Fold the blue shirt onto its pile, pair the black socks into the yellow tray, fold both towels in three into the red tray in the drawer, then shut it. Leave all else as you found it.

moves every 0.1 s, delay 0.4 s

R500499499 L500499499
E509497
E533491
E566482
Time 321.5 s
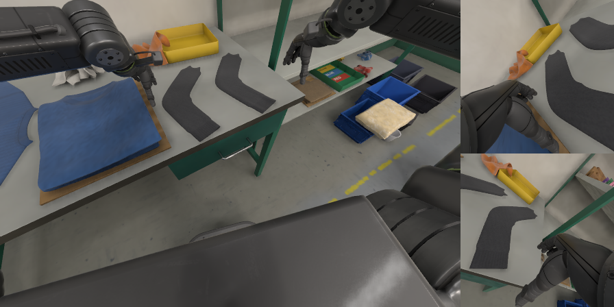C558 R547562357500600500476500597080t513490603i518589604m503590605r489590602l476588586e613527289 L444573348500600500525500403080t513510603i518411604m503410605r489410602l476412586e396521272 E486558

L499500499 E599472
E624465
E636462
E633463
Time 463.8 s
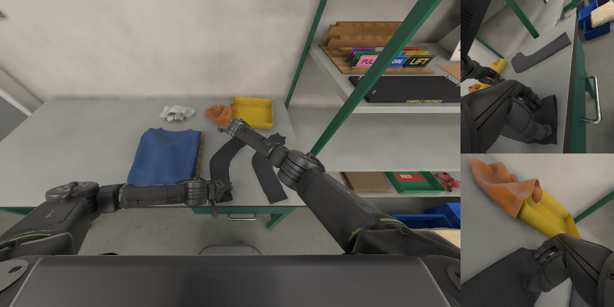C555 R514654381500600500542500591036t512513605i517562605m503561605r490559602l477562592e549592300 L495654308500600500429500429038t512489605i517438606m503438605r489443603l477441592e405596280 E500554

Rt500508500i500493500m500495500r500495500l500495500 Li500508499m500505500r500506500l500505500
Rt500508499i500493499m500495500r500495500l500494500 Li500503499m500505500r500505500l500505500
Rt501510499i500492499m500495500r500495500l500494500 Lm500505500r500505500l500505500
Rt501509499i500492499m500495500r500494500l500494500 Lm500505500r500506500l500505500
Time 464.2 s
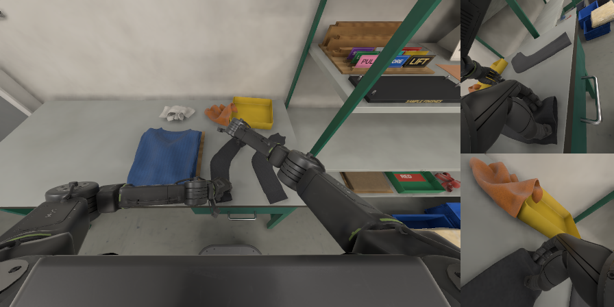C555 R514654381500600500542500591029t512515605i517557606m503555605r490553602l477557592e548592300 L495654308500600501429501429034t512489605i517442606m503442605r489450603l477447592e405596280 E500554

Rt501506500m500495500r500494500l500494500 Lm500505500r500505500l500505500
R501502499t501502500i500495500m500495500r500494500l500494500 Lt500493500i500501500m500501500r500501500
Ri500495500m500495500r500495499l500494500 Lt501479497i500508498m500504498r501494500l500496500
Ri500495499m500494500l501495500 Lt503467491i500515495m500508496
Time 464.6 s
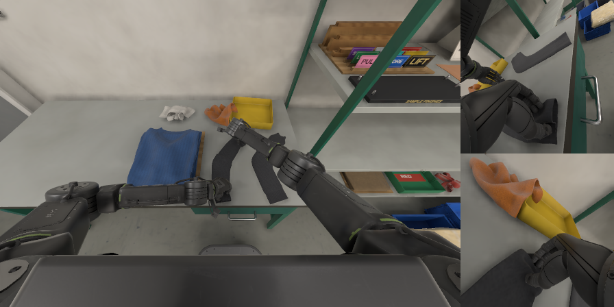C555 R514654381500600500542500591018t512519605i517550606m503549605r490547602l477550592e549592300 L495654308500600501429501429029t512489605i517446605m503447605r489456602l477453592e405596280 E500554

Ri500494498m500494499 Lt504464486i499518493m501511496r500496500l500497500
Rt501516496i500494498m500497498 Li499514494m501510496r500501500l500502500
Rt503528491i499490496m501496497 Lt503481491i499513495m501508498r500503500
Rt505538483i498485492m501494495 Lt503480490i500515494m500508497r500504500l501503500
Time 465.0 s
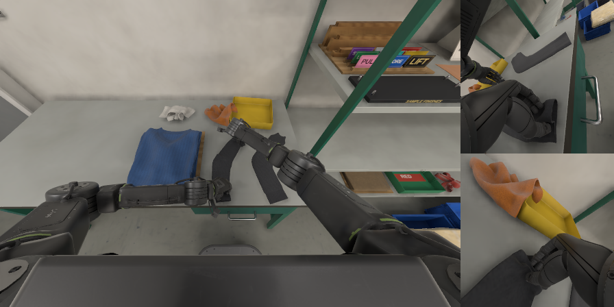C555 R514654381500600500542500591010t512521605i517544606m503544606r490540603l476543592e549592300 L495654308500600501429501429022t512484605i517448605m503449605r489459602l476457592e405596280 E500554

Rt505536482i498484491m501492495 Lt503479490i501516494m500509497l501503500
Ri498484491m501491495 Lt503478489i500517493m500510497r500504500l500503500
Rt505535483 Lt503477489l500503500
Lt503476487i499518492m501510496r500503500l500503500
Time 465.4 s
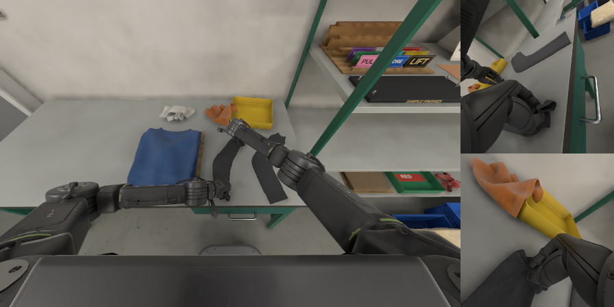C555 R514654381500600500542500591002t512525605i517539604m503540605r490538602l477540592e549592300 L495655308500600500429500429000t513466601i516454603m504455603r490456602l476455592e405596280 E500554

Rt505536483i497483491 Lt503475487i498518492m501510496
Rm503490495
Rt505536482 Li499519491
Rt505537482i497482490m503488495 Lt503473486i498519491m501509496
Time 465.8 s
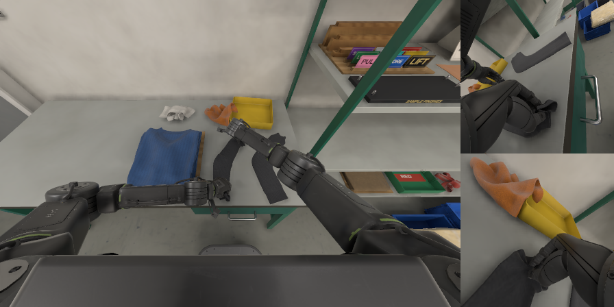C555 R514654381500600500542500591001t512526604i518539604m502541605r490538602l477540592e549592300 L495654308500600501429501429000t514467602i518456604m504458604r489460603l477458592e405596280 E500554

Li498520491
Lt503472486
Rt505537481 Lt503471485m501509495
Lt503470484i497520490
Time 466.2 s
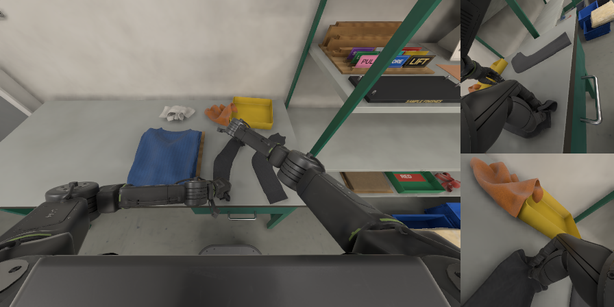C555 R514654381500600500542500591001t512527605i518539605m502541605r490538602l477540592e549592300 L495654308500600501429501429000t514468602i517457605m503462604r489462603l477460592e405596280 E500554

Lm501510495
hold
Lt503469484
Li497521489
Lt503469483
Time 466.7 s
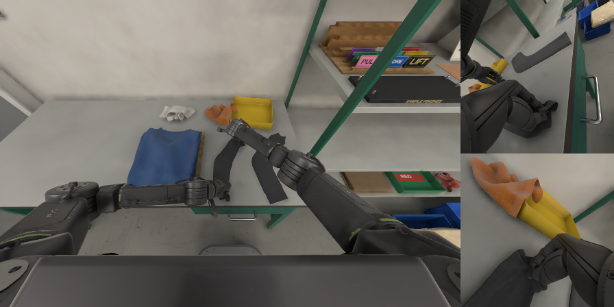C555 R514654381500600500542500591001t512527605i518539605m503540606r490538602l477540592e549592300 L495654308500600501429501429000t514468604i518458606m503462605r489462603l477460592e405596280 E500554

Lt503469483
Ri497481490
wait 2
R501496499t505538481 L500496499
R501489499 L500489498
R501479500m502488493 L500479499
R501470499 L500471498
R502465498 L501466498
R502464498 L502465498e498485512
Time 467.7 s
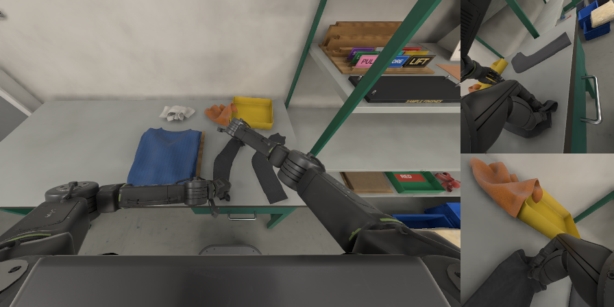C555 R514654381500600500542500591001t512527605i518539604m503541607r490538602l477540592e549592300 L495654308500600500429500429000t514468604i518457606m503463605r489462602l477460592e405596280 E500554

R504463499e514486508 L505463499
R507462500e519480510 L508462500499499501500
R512461500e524475511 L513461500
R516462500e527469512 L517462499
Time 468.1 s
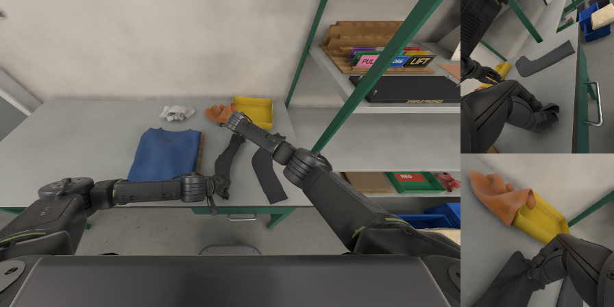C555 R515644381500600500542500591001t512527605i518539604m502541607r490538602l477540592e553591301 L495644307500600501429500429000t514468604i518457606m503463605r489462602l477460592e404593281 E500554

R519466499500499500500e528468511 L521466499e520488523
R521471499e527470508 L523472499e522484526
R522480500e524475505 L524480499500499500500e524482526
R523488500e522480503 L525489499e525483525
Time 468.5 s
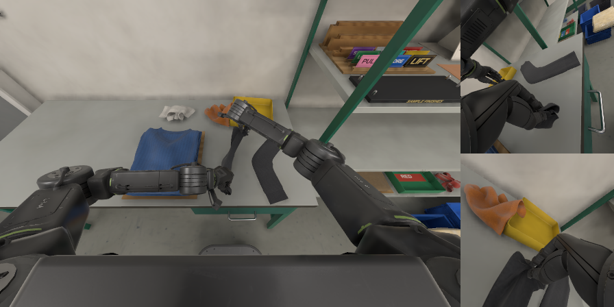C555 R516633381500600500542500591001t512527605i518539604m502541607r490538602l477540592e559586303 L497633307500600500430500429000t514468604i518457606m503463605r489462602l477460592e405589286 E500554

R525495500500499500500e522483501 L527495499e528484523
R528498500e522484499 L530499499500499500500e532485523
R531500500500499501500e523485497 L534500499e537482523
R532502500499499501500e523490495 L536502499e539479522
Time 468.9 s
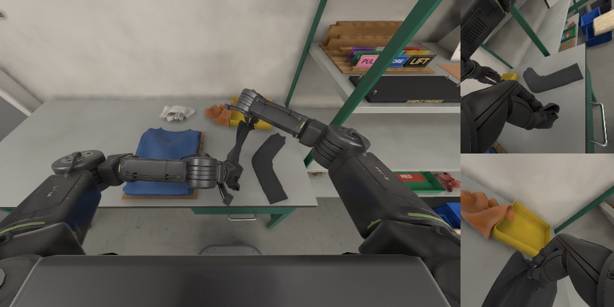C555 R524623381500600501541499591001t512527605i518539604m502541607r490538602l477540592e568576306 L505623307500600500430499428000t514468604i518457606m503463605r489462602l477460592e412584294 E500554

R529502500 L533502499501499499500e537478519
R523503500500499500500 L526502499e529480515
R514501500 L515501499500499500500e519487509
Le509494504
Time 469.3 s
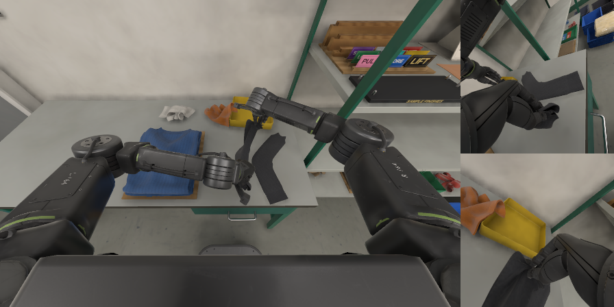C555 R533622381500600501540499592001t512527605i518539604m502541607r490538602l477540592e577570306 L515622307499600499431499427000t514468604i518457606m503463605r489462602l477460592e423579302 E500554

L501500499
R500499499
hold
hold
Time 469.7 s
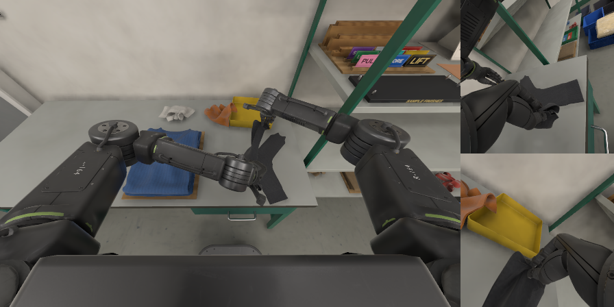C555 R540623382499600500539500592001t512527605i518539605m502541607r490538602l477540592e582569304 L523623307499600500432500427000t514468604i518457606m503463605r489462602l477460592e433572308 E500554

hold
R503502499 L504502499e505497502
R508504499 L509504499e511496503
R514508499500499500500 L516508499500499500500e519494505
R519511500 L521511499e524497504
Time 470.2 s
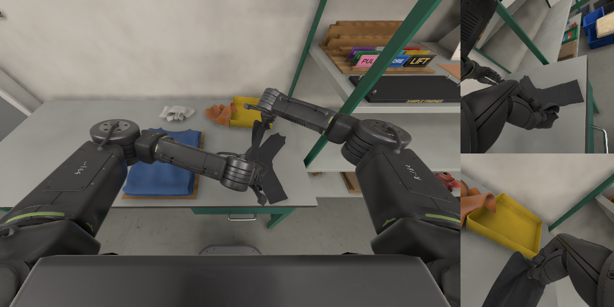C555 R540623382500600501539500592001t512527605i518539605m502541607r490538602l477540592e583569304 L524623307499600500432499427000t514468604i518457606m503463605r489462602l477460592e434572308 E500554

R521514500 L524514499
R521515500 L523516499501499499500
R520517500500499500500 L522517499
R519518499 L521517499501499499500
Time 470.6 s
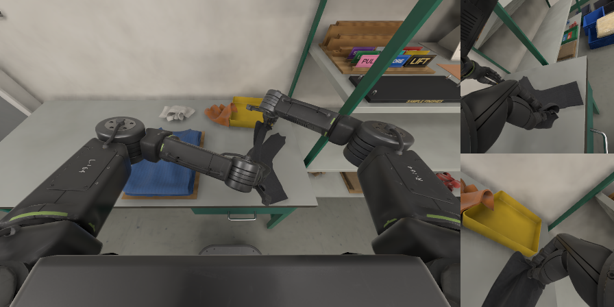C555 R543625382500600500539500592001t512527605i518539605m502541607r490538602l477540592e584570303 L527625307499600499432499426000t514468604i518457606m503463605r489462602l477460592e438571309 E500554

R519518499 L520519499500499500500
R517519499 L520519499
R516520500500499500500 L519521499
R516521500 L518522499
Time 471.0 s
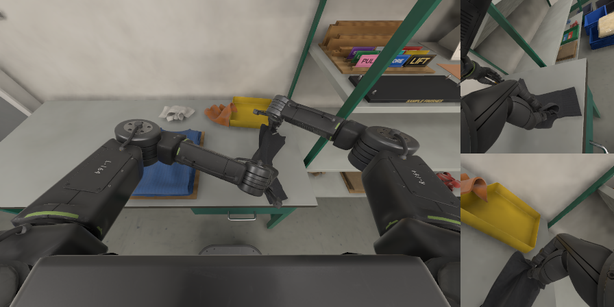C555 R550631382499600500538500593001t512527605i518539605m502541607r490538602l477540592e587572301 L535631307500600500433500426000t514468604i518457606m503463605r489462602l477460592e446573309 E500554

R515522500 L516523499500499499500
R514523499 L515523499e514524487
R513524499 L514524499e512530484
R512524499 L514524499e510532481
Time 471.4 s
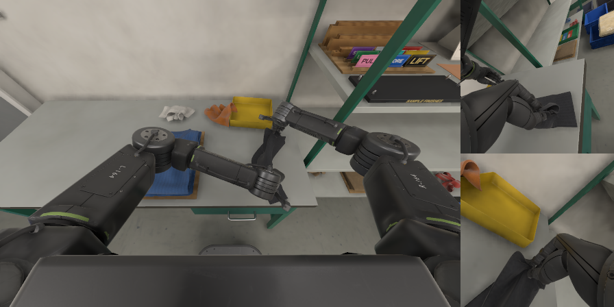C555 R556637382499600500537500593001t512527605i518539605m502541607r490538602l477540592e589574299 L541637308499600500434499425000t514468604i518457606m503463605r489462602l477460592e453578307 E500554

R510520499501499499500 L511521499e509527483
R507516499 L507516499e506521486
R503509499 L504509499
R501504499500500500500 L501504498
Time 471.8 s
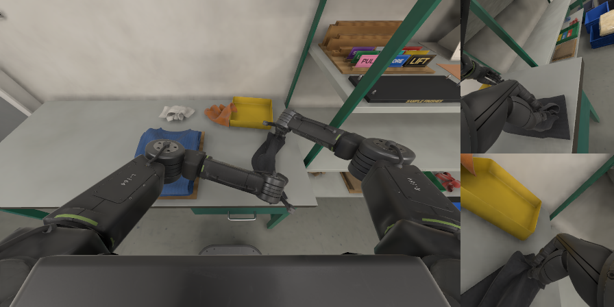C555 R561646383499600500537500593001t512527605i518539605m502541607r490538602l477540592e589578297 L547646308500600499434499425000t514468604i518457606m503463605r489462602l477460592e458585303 E500554

hold
L499500499
hold
hold
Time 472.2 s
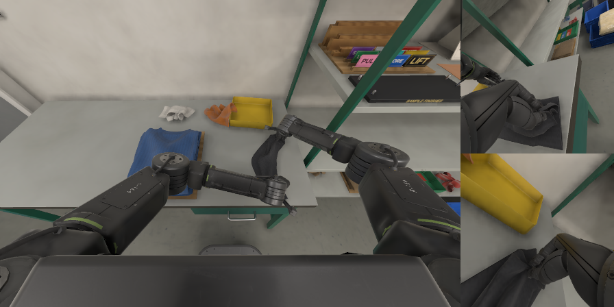C555 R564651383500600501536499593001t512527605i518539605m502541607r490538602l477540592e588580297 L550651308500600499434499425000t514468604i518457606m503463605r489462602l477460592e460593298 E500554

hold
hold
R498498499 L498499499
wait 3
R494497500 L495497499
R490495500 L491496499e491505498
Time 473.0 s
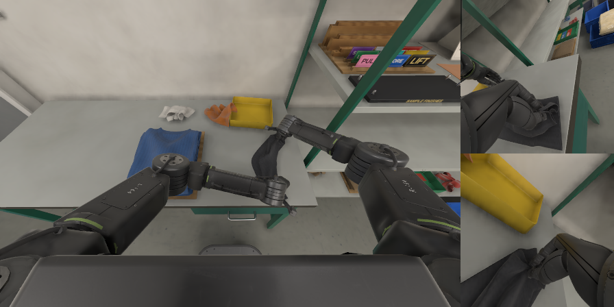C555 R564651383500600500536500593001t512527605i518539605m502541607r490538602l477540592e588580297 L550651308500600500434500425000t514468604i518457606m503463605r489462602l477460592e460593298 E500554

R484494501 L486494499e485509496
R482493501 L484494499
R484494500 L485495499
R489495499 L489496500
R495498498 L495499500
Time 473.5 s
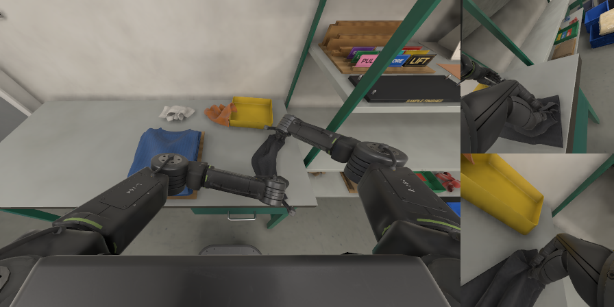C555 R563651383500600500536500593001t512527605i518539605m502541607r490538602l477540592e587580297 L549651308500600500434500425000t514468604i518457606m503463605r489462602l477460592e459593298 E500554

R500501496 L501502501
R505504493e504499498 L506505502
R510507491 L510507503
R512507491 L512507503
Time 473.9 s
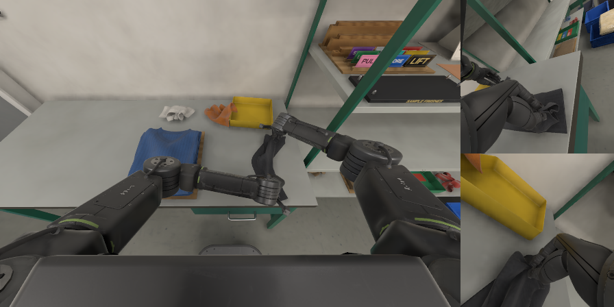C555 R558649383500600500536500593001t512527605i518539605m502541607r490538602l477540592e585580298 L545649308500600500434500425000t514468604i518457606m503463605r489462602l477460592e454595298 E500554

R511507492 L511506502e512507493
R507504494 L507504501
L503502500
hold
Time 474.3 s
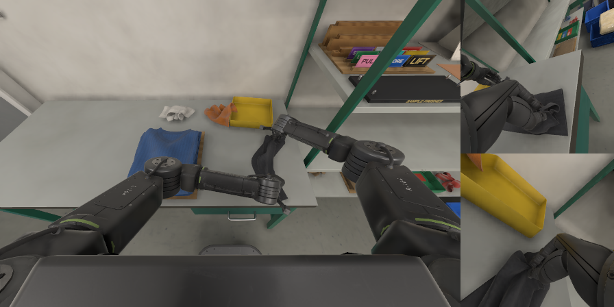C555 R559651382500600500536500593001t512527605i518539605m502541607r490538602l477540592e587580298 L546651309500600500434500425000t514468604i518457606m503463605r489462602l477460592e455596297 E500554

hold
hold
Lt503470484
Rt504529488i498489495m502495496r499506502l498505501 Lt501478490i498513494m501501498r499494501l498494501
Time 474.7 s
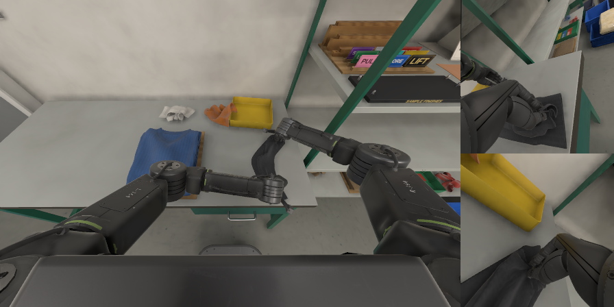C555 R562653380499600500536500593001t512527605i518540605m502541607r490538602l477540592e589581296 L549653309500600499434499425000t514468604i518457606m503463605r489462602l477460592e458597295 E500554

Rt501505498i500511502m500516502r498521503l496520502 Lt499502500i500492501m500482502r499483502l496481503
Rt500483500i500530502m500525500r499529502l498528501 Lt498524501i499474500m500470501r499468501l500473501
Rt500476500i499531501m500527500r500526500l501527499 Lt497529501i498473500m500470500r500473500l502472499
Rt500474500i499522499m501517498r502514498l503516498 Lt499526500i498480499m500482499r501484498
Rt500488499i499511498m501511498r501508498l502509498 Lt500512500i499489499m500489499r501492498
Rr501505498l501505499 Lt500503499l501495499
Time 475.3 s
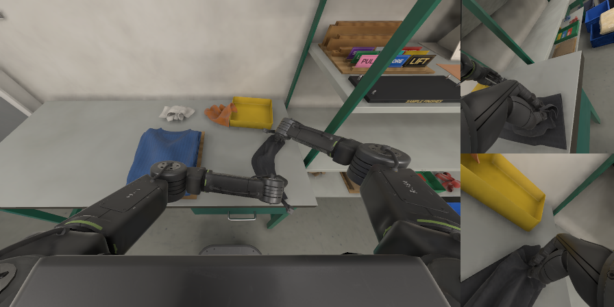C555 R562653380500600500536500593002t512528605i519541605m503544607r489545604l475546593e589581296 L549653309500600500434500425000t515467604i521456606m504459605r489456603l474454594e458598295 E500554

Rr500504499l501503499 Ll500496499
Lt500499500r500498500
hold
hold
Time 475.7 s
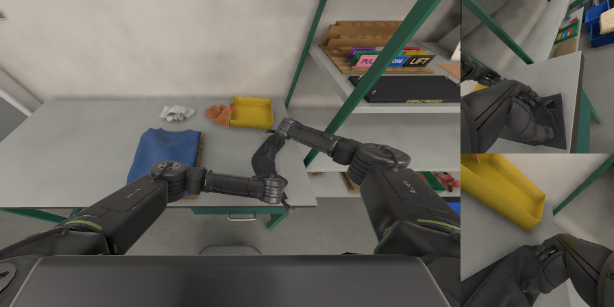C555 R562653380500600500536500593053t512505605i518571606m503570606r489570603l476572593e589581296 L549653309500600500434500425051t513495605i518430606m503431606r489430603l477429593e458598295 E500554

R500494500 L499491498e499503499
R500488501 L498482496
R501481501 L497470493
R500476501 L495463491
R500476501500499500500 L492463491
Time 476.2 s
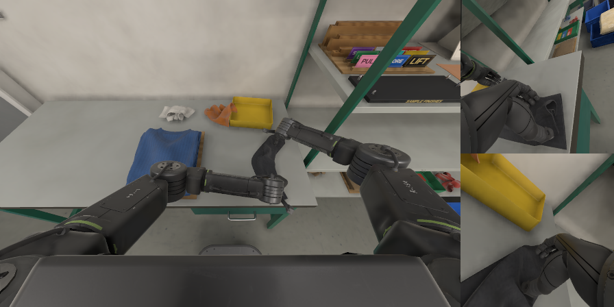C555 R562653380500600500536500593056t512505604i518574605m504573605r489573602l477574592e589581296 L549653309500600500434500425055t513494604i518427606m503427605r489426602l477425592e458598295 E500554

R499478500 L489467492e493483512
R499481498500498500500 L485471494500499501500e490477516
R497483496500498500500 L481474494e487471519
R497485495500497500500 L476476494e483466521
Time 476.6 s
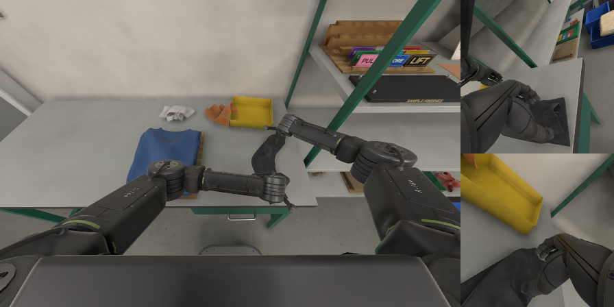C555 R562648380500600500536500593056t512505604i518574605m504573605r489573602l477574592e591578296 L548644308500600500434500425054t513494605i518427606m503427605r489426602l477425592e457597296 E500554

R496485493 L472477495e478462521
R495485492500497500500 L466478495500500500500e474457520
R494486490 L461479495e470453518
R493487489500497500500 L456481495e466452514
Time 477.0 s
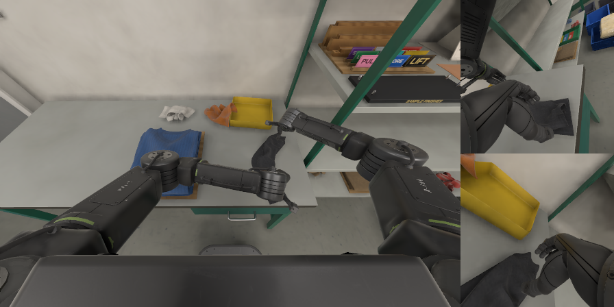C555 R562641380500600500534500594056t512505604i518574605m504573605r489573602l477574592e593576296 L544634306500600500435500424054t513494605i518427606m503427605r489426602l477425592e454590301 E500554

R493489487 L452483496e463450510
R492490486500498500500 L448485496e460445506
R491492485500498500500 L444487497499499501500e455449500
R490493483500497500500 L439490497e446462491
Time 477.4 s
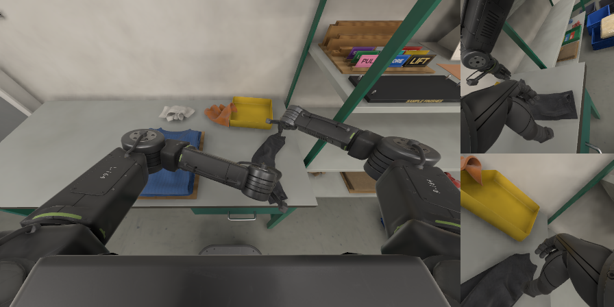C555 R561637378500600500531500595056t512505604i518574605m504573605r489573602l477574592e596574295 L534627304500600500435500424054t513494605i518427606m503427605r489426602l477425592e445577308 E500554

R489495482 L437492497e439476482
R490496483500498500500 L444495497e442487478
R492498486 L455497498500499500500e452491479
R495498491500499500500 L471499498
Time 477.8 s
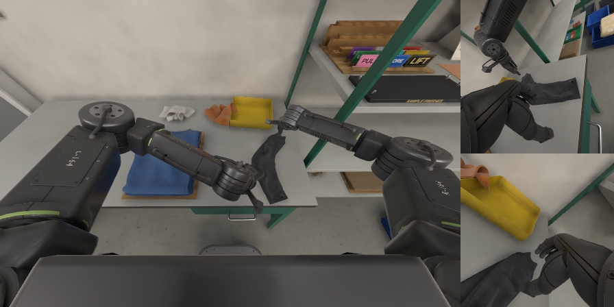C555 R559633374500600501529500596056t512505604i517574605m504573605r489573602l477574592e599572293 L517622303500600501435501424054t513494605i518427606m503427605r489426602l477425592e432560310 E500554

hold
R500499498
hold
hold
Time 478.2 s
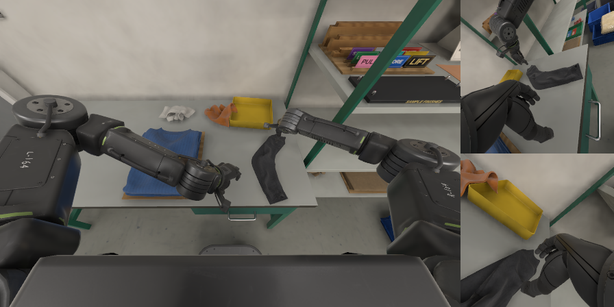C555 R556632369500600501527499596056t512505604i517574605m504573605r489573602l477574592e601572292 L499620303500600500436500423054t513494605i518427606m503427605r489426602l477425592e414554304 E500554

hold
R497501496t500495500i500505500m500505500r500506500l499506498
R494502492500499500500t500490500i500510500m500510500r500509500l500506498
R490505487t500491500r500509500l500507497
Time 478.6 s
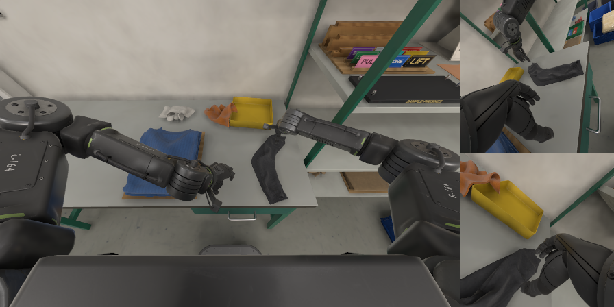C555 R555632368500600501526499596056t512505604i517574605m504573605r489573602l477574592e601572291 L495620303500600500436500423054t513494605i518427606m503427605r489426602l477425592e410553302 E500554

R487507484i500505500l500506497
R486510482500499500500
R485511482e498504500
R486512481499499500500
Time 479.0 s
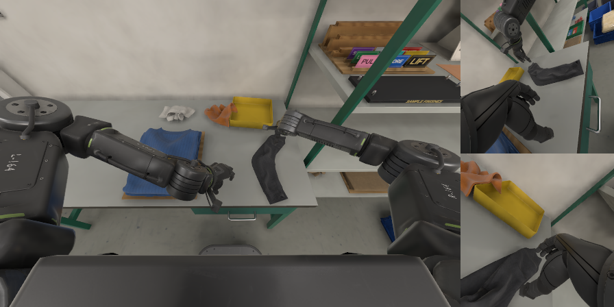C555 R554633367500600501526500597069t512499605i518581606m504580605r489580602l477579590e602572291 L495620303500600500436500423054t513494605i518427606m503427605r489426602l477425592e410553302 E500554

R487512482500499500500l499503499
R488513482500498500500
R488513483
R489515483
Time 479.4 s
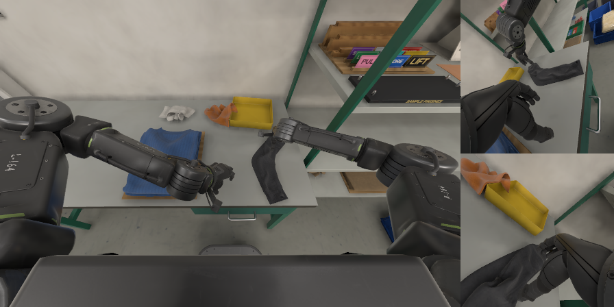C555 R550636361500600501525499597075t512495604i518583605m504583605r489583602l477581589e601574290 L495620303500600500436500423054t513494605i518427606m503427605r489426602l477425592e410553302 E500554

R490515484
R491516484
R492517485
R494515487
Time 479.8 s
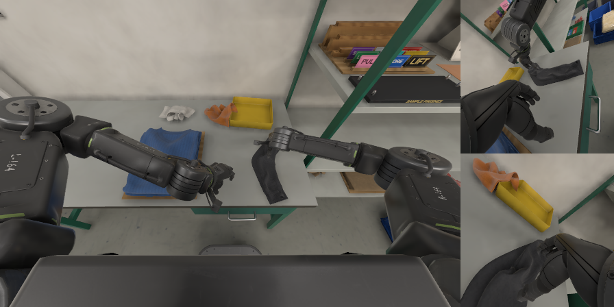C555 R546641355500600501523499597075t512495604i518583605m504583605r489583602l476583588e601576290 L495620303500600500436500423054t513494605i518427606m503427605r489426602l477425592e410553302 E500554

R495512490
R497507494
hold
hold
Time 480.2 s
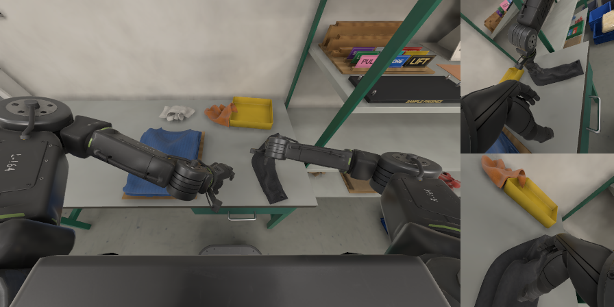C555 R543646351500600501523499597075t512495604i518583605m504583605r489583602l476583588e600580289 L495620303500600500436500423054t513494605i518427606m503427605r489426602l477425592e410553302 E500554

hold
hold
R500505499
R500510499
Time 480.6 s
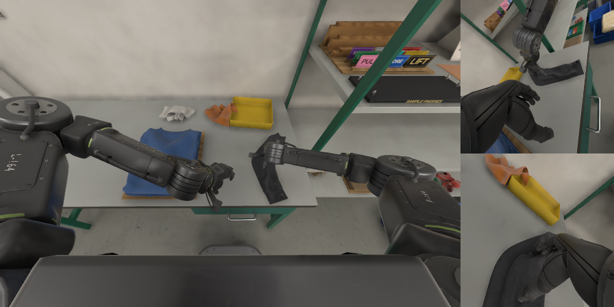C555 R542649349500600501523500597075t512495604i518583605m504583605r489583602l476583588e599582288 L495620303500600500436500423054t513494605i518427606m503427605r489426602l477425592e410553302 E500554

R500514499
R500514499
R500510498
R500506498
hold
